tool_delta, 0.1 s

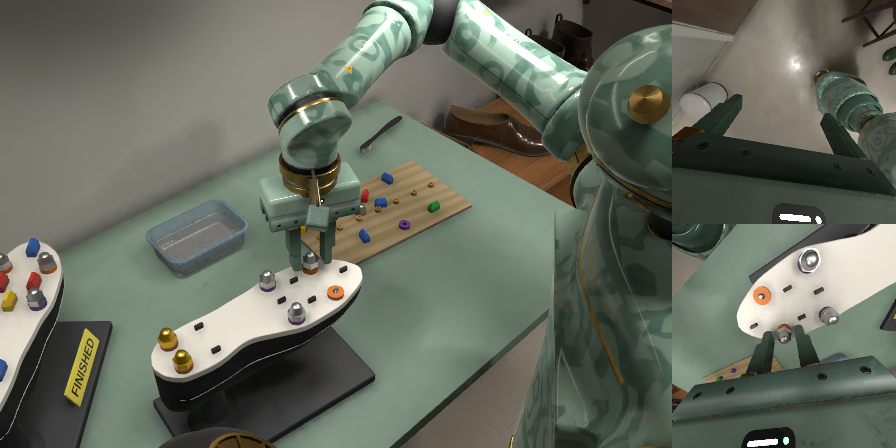R -20 600 627, 0 100 -1, -94 0 -35, 30. L 42 487 -128, 0 100 0, 23 0 97, 110. Base. Camera 787, 1 66 75, 100 -2 0

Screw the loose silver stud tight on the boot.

R500500499500500443500 L500500500 B500500500
